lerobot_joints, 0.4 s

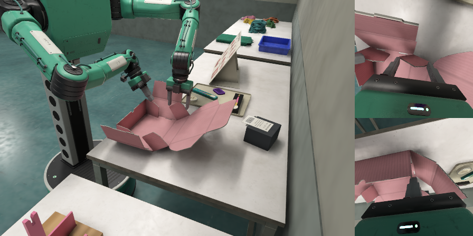R joints 70 11 -101 116 29 -90 97, 462 79 892, 58 13 -81, -22 98 0, 0. L joints 93 27 -114 93 91 -67 -11, 595 116 889, -1 0 -100, 97 23 -1, 75. Torso joints 677. Base. Camera 1130 -714 1422, -46 72 -52, 82 57 5
{"right_j1.pos": 69.7, "right_j2.pos": 10.5, "right_j3.pos": -101.5, "right_j4.pos": 116.5, "right_j5.pos": 29.1, "right_j6.pos": -90.4, "right_j7.pos": 97.5, "right_grip.pos": 0, "left_j1.pos": 92.6, "left_j2.pos": 27.1, "left_j3.pos": -114.4, "left_j4.pos": 93.3, "left_j5.pos": 91.5, "left_j6.pos": -66.9, "left_j7.pos": -11.4, "left_grip.pos": 68, "t1.pos": 676.9, "forward.pos": 0.0, "left.pos": 0.0, "turn_left.pos": 0.0}

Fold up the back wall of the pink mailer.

{"right_j1.pos": 68.8, "right_j2.pos": 10.7, "right_j3.pos": -102.1, "right_j4.pos": 115.1, "right_j5.pos": 29.2, "right_j6.pos": -88.9, "right_j7.pos": 97.1, "right_grip.pos": 0, "left_j1.pos": 92.0, "left_j2.pos": 27.2, "left_j3.pos": -113.6, "left_j4.pos": 99.6, "left_j5.pos": 92.9, "left_j6.pos": -68.0, "left_j7.pos": -6.4, "left_grip.pos": 48, "t1.pos": 678.8, "forward.pos": -0.3, "left.pos": 0.1, "turn_left.pos": 0.0}
